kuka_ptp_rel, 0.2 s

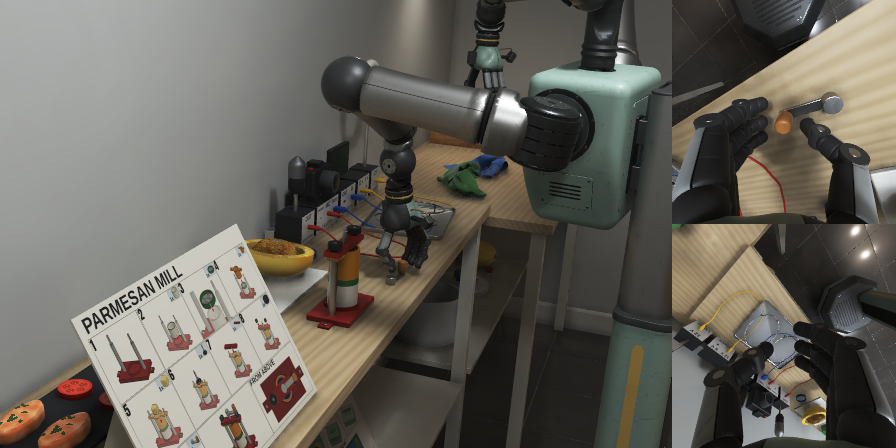R joints -11 137 5 97 -71 44 -42, 456 -499 320, 0 0 -100, -90 44 0, 24, tips 0 -22 144, 23 20 146, 0 20 146, -23 19 146. L joints 101 15 -115 111 -58 5 70, 420 -1 34, -6 -13 -99, 42 90 -14, 37, tips 0 28 145, 23 -27 146, 0 -27 146, -23 -26 147. Torso joints 752. Base. Camera -343 1678 697, 46 -83 -30, -87 -50 5

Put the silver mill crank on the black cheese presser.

R: PTP_REL {A1 0.01, A2 0.02, A3 0.03, A4 0.03, A5 -0.01, A6 0.00, A7 0.05}
R: GRIP(23.8)
L: PTP_REL {A1 0.03, A2 0.30, A3 -0.03, A4 0.32, A5 0.00, A6 -0.10, A7 -0.03}
L: GRIP(22.1)
L: SET_thumb({thumb_x 0.0, thumb_y -7.4, thumb_z 0.0})
L: SET_index({index_x 0.0, index_y 6.4, index_z 0.0})
L: SET_middle({middle_x 0.0, middle_y 7.4, middle_z 0.0})
L: SET_ring({ring_x 0.0, ring_y 7.4, ring_z 0.0})
